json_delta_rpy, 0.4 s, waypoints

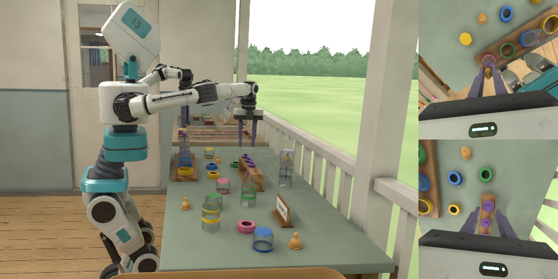R 585 -154 143, -1 1 -100, 98 -19 -1, 48. L 348 140 190, 0 0 -100, -54 -84 0, 24. Base. Camera 24 -1574 493, 25 94 -21, 97 -25 2

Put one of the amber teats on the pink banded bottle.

{"right": {"position": {"x": 2.8, "y": 0.7, "z": -22.1}, "rotation": {"roll": -0.3, "pitch": -0.2, "yaw": 0.1}, "grip": 0.33}, "left": {"position": {"x": -2.2, "y": -0.5, "z": -20.4}, "rotation": {"roll": 0.0, "pitch": 0.5, "yaw": 0.1}, "grip": 0.17}, "base": {"forward": 0.0, "left": -0.1, "turn_left": 0.0}}
